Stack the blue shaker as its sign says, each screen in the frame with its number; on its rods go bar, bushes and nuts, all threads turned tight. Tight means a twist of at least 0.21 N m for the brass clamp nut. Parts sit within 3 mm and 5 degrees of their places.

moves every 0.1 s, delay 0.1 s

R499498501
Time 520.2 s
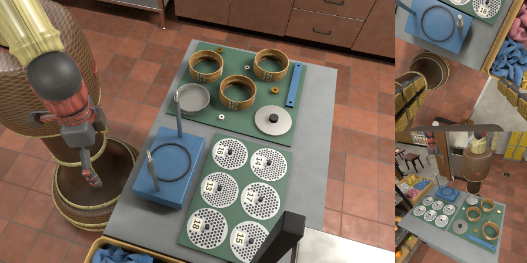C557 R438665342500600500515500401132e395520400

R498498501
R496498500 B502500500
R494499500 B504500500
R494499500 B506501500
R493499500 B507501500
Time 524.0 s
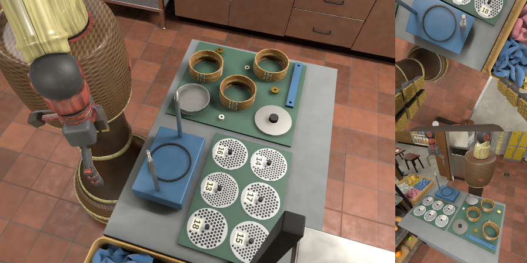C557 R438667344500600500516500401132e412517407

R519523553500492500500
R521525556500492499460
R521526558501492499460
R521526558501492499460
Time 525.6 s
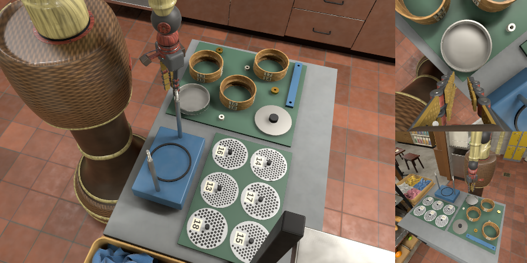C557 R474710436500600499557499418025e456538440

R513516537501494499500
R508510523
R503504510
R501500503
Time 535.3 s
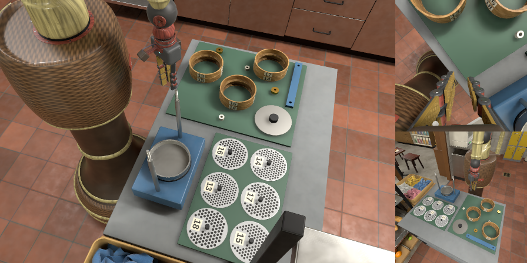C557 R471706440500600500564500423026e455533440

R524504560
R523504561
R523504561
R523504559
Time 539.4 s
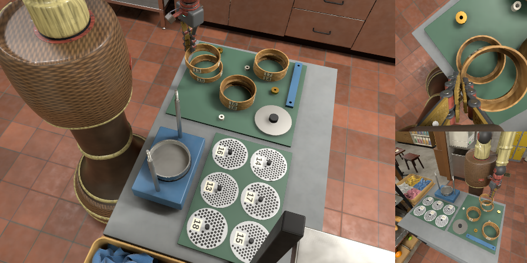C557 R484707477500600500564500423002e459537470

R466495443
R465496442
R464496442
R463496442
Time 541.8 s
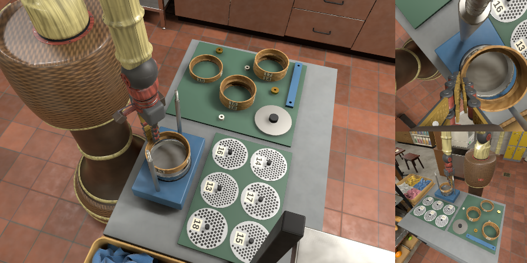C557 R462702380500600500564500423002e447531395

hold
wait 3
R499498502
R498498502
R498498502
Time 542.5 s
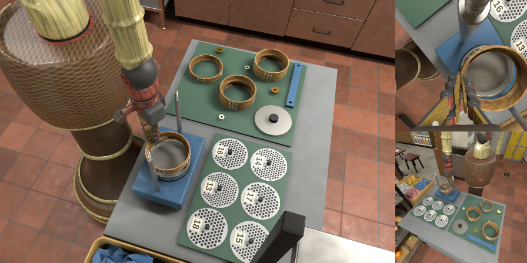C557 R462702380500600500564500423002e447531396

hold
hold
R499503501
R500508501
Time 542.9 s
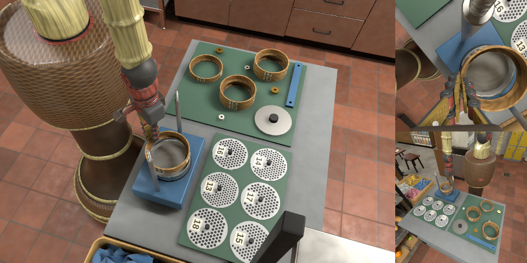C557 R462702380500600500564500423002e447531396

R500512501
R499513501
R498510502
R498506501500500499520
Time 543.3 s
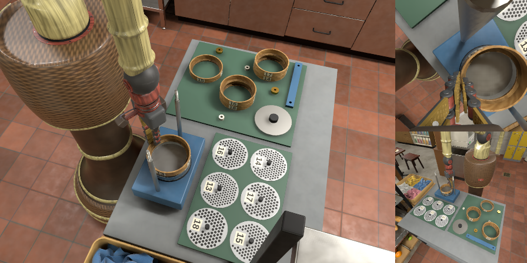C557 R462708380500600500564500423002e450535393

hold
hold
hold
hold
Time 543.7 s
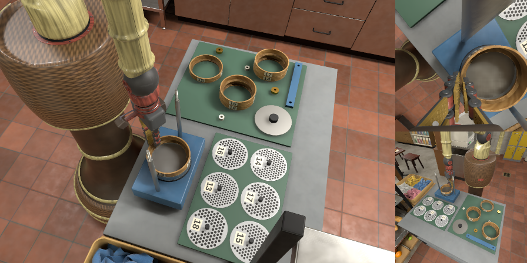C557 R462709380500600500564500423011e451537392

R499499501
hold
hold
hold
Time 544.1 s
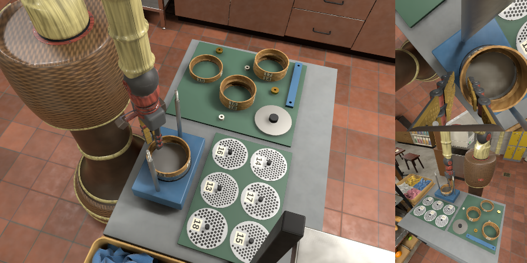C557 R462709380500600500564500423026e451537392

hold
R499491501
R500483500
R504472498
R511467496500500500510
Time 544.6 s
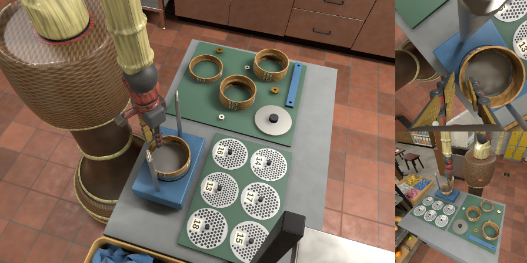C557 R463703380501600500564500423026e448532395

R526473488
R540485481
R551495475
R556501472
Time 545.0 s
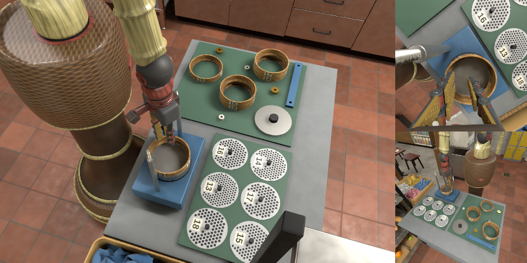C557 R478696373500600500564500423029e449530399

R554507472
R551513472
R546522471
R542530471
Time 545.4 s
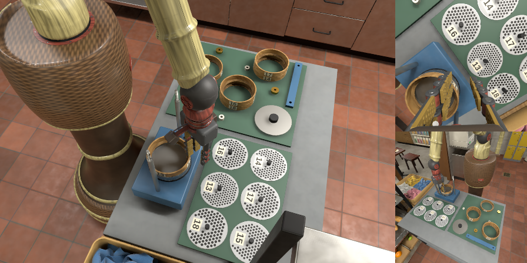C557 R498701362499600501564501423036e457538396

R534536475
R526536480
R514529489
R505519496
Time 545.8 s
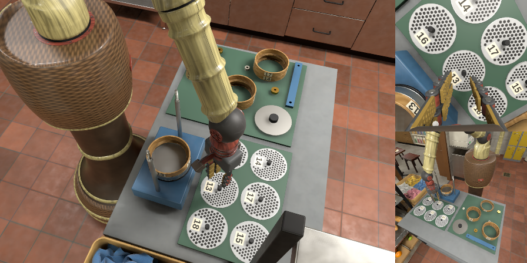C557 R513717351499600501564501423036e468559388

R499509501
hold
hold
hold
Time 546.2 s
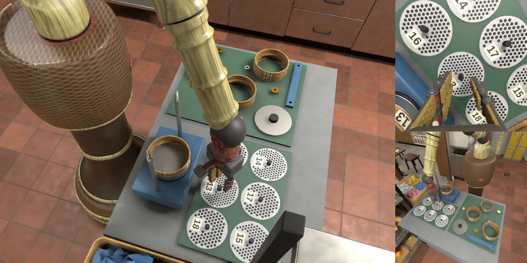C557 R513719352500600500564500423036e469561387

R498503500
R498509500
R497515501
R498518501500500500464
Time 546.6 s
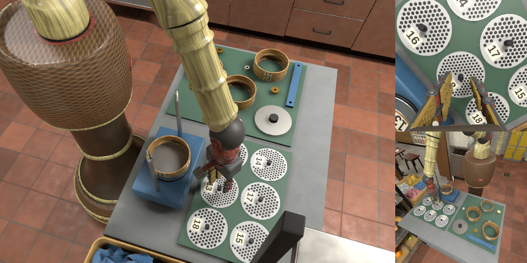C557 R512723351500600500564500423036e470564386

R498516501
R499511500
R499504500
hold
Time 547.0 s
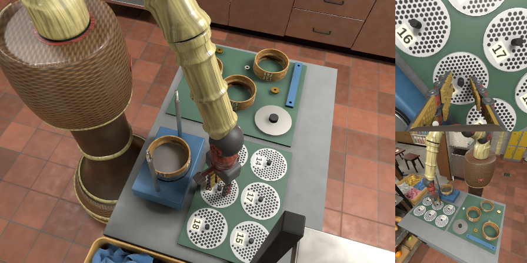C557 R512729351500600500564500423032e472568385

hold
hold
hold
hold
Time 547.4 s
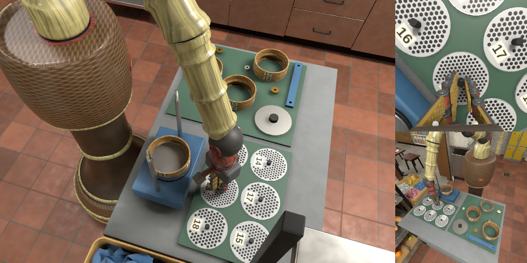C557 R512729351500600500564500423012e472569385

R499490501
R498480501
R497462502
R494448504
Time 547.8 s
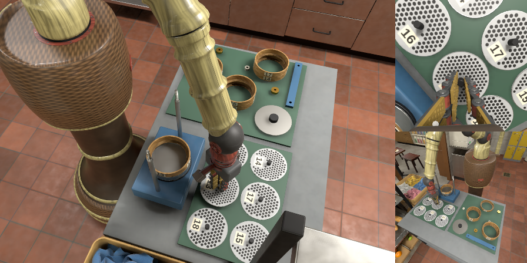C557 R512724351500600500564500423011e471566386

R487438507
R476439512
R462450519
R451463525
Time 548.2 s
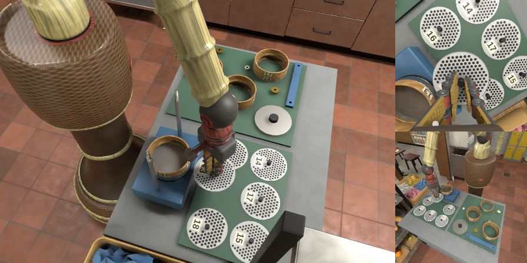C557 R506701355501600500564499423011e462546392

R442476528
R441483527
R446495523
R456504517
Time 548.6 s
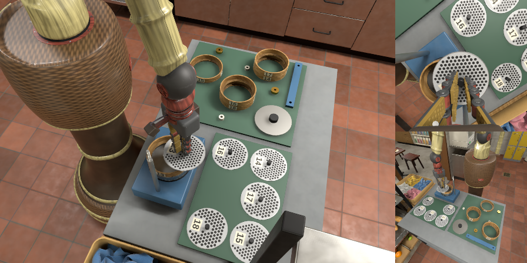C557 R480692366501600500564499423011e446528399

R472512510
R488513504
R496510502
hold
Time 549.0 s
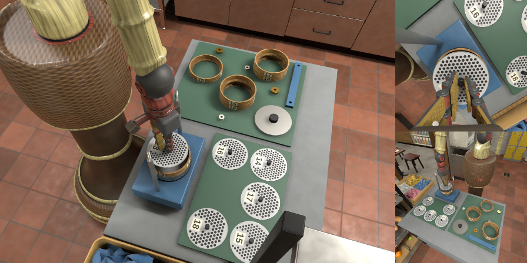C557 R473697369500600501564500423011e446530396

R498499501
hold
hold
hold
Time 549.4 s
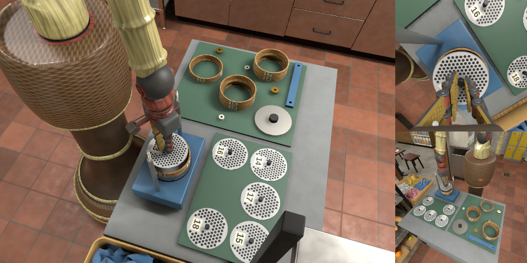C557 R473697369500600500564500423011e446531396

R501504500
R501509500
R500513501
R499514501
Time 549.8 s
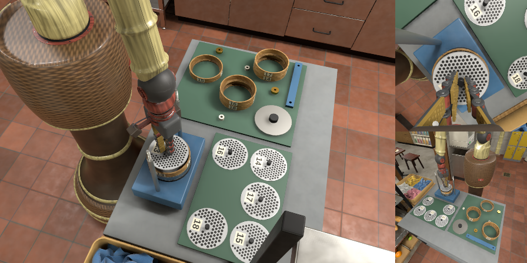C557 R473700368500600501564500423011e448532395

R498515501
R498514501
R499509501
R499504501499500500525
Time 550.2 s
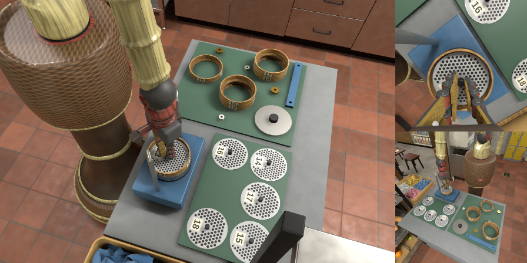C557 R473707368500600501564500423011e451537391

R499501501
hold
hold
hold
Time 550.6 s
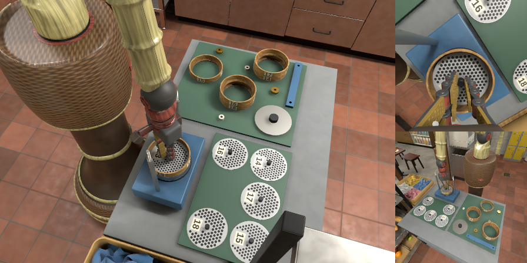C557 R473708368500600500564500423014e452539391

hold
hold
hold
hold
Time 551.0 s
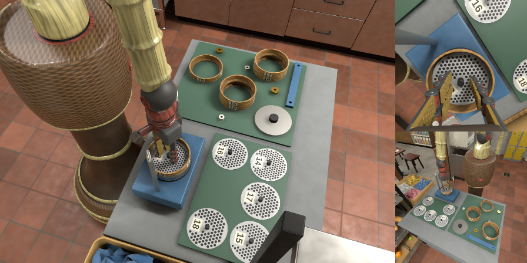C557 R473708368500600500564500423036e452539391

hold
R499490501
R500481501
R507470500
R516466501500500500490
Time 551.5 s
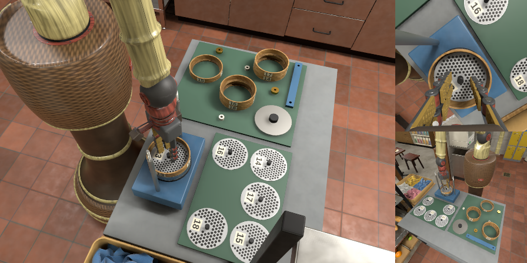C557 R474702368500600500564500423036e449534394

R534473501
R548487504
R554498518
R552503534
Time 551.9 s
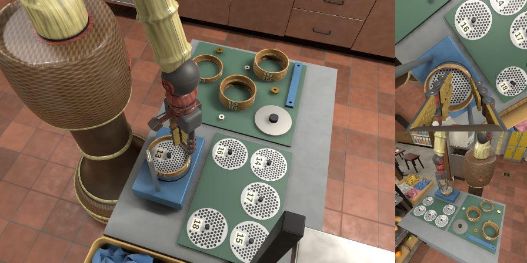C557 R492695371499600500564500423035e455533402

R543505549
R535505557
R529505561
R528506562
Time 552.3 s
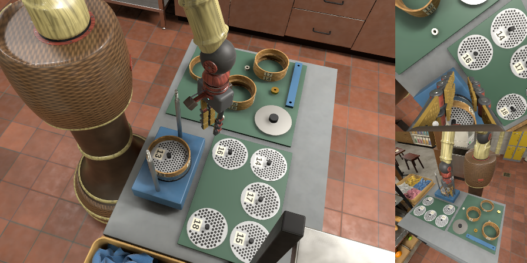C557 R507698390499600499564500423026e464535411

R528507562
R528507561
R528507561
R528507562
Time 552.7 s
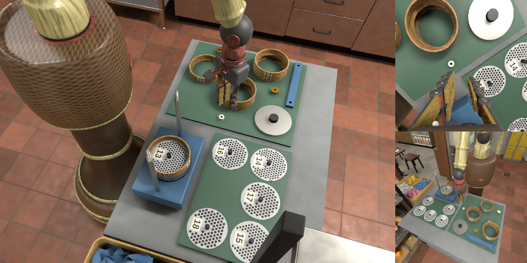C557 R520701415499600499564500423026e473538427

R528506563
R527506562
R527507562
R528507562
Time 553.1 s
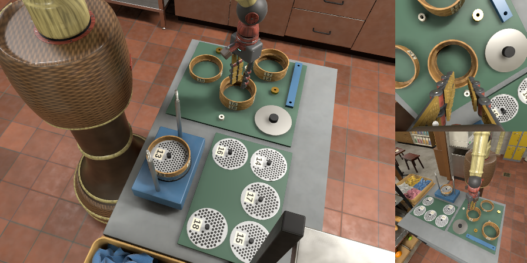C557 R532704440499600499564499423026e480542443

R528506562
R529506561
R528507561
R528507560
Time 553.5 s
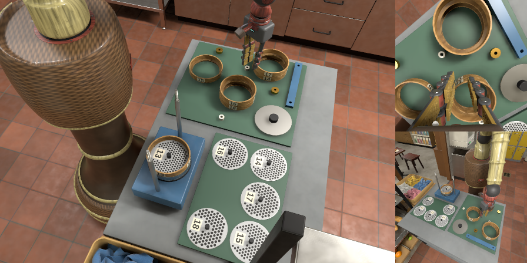C557 R544707466499600499564499423026e485549459

R527506556
R524505550502500499500
R517503537
R510501522
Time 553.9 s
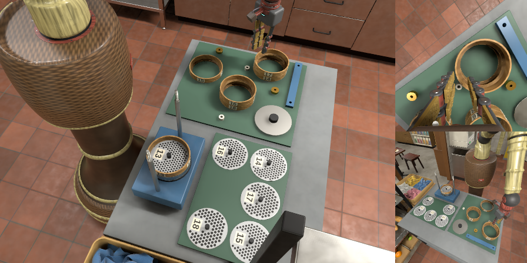C557 R555711489499600499564500423026e489558473

R504499509
hold
hold
hold
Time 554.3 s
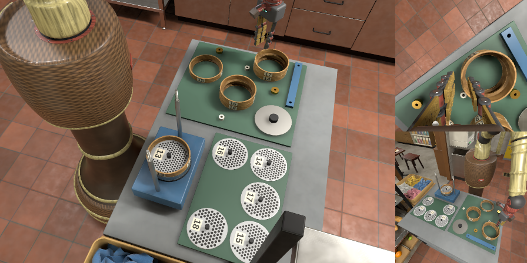C557 R557711493500600500564500423026e490561476

hold
hold
R499499498
R499498497
R499498497
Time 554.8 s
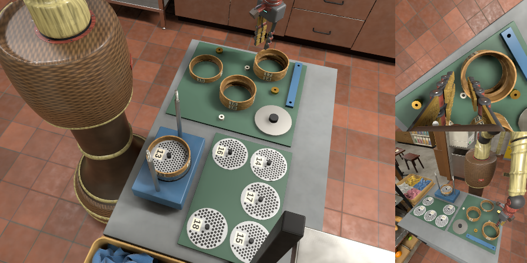C557 R557711493500600500564500423026e490561476

hold
hold
hold
R496503497
R493508495
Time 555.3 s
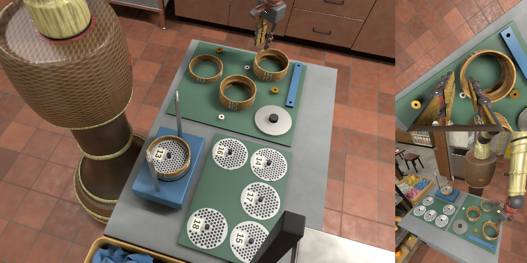C557 R557711492500600500564500423026e490561476

R493516495
R496519496500500499474
R497520498
R498515499
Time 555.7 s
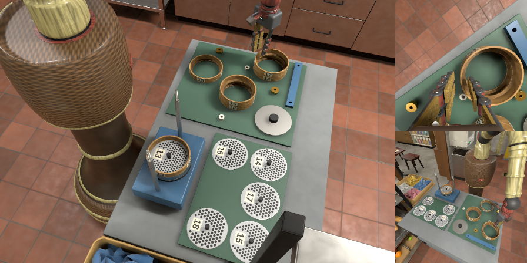C557 R555718491500600500564500423026e491564476

R499507499
hold
hold
hold
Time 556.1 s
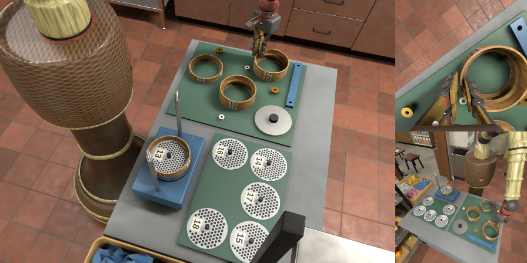C557 R555722491501600500564500423008e493567476

hold
hold
R500491499
R498482499
